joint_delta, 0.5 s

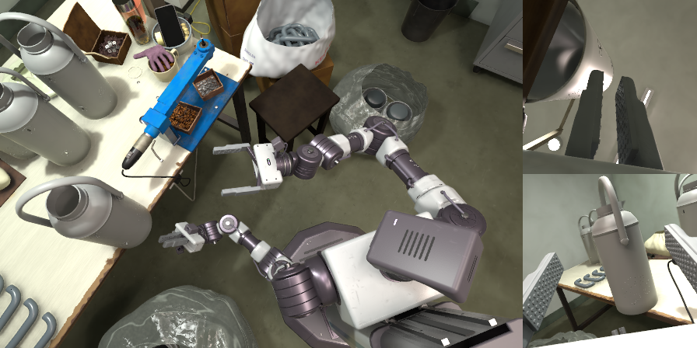R joints 68 3 -68 116 -3 -23 -108, 387 283 949, 12 94 31, 99 -11 -6, 102. L joints 9 0 30 83 61 58 -33, 333 545 680, -5 58 81, -85 -46 27, 14. Torso joints 375. Camera 113 253 1663, 31 -7 -95, -34 -94 -4

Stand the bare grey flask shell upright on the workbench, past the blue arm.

R500500500499500500500500 L279583362713451308265500
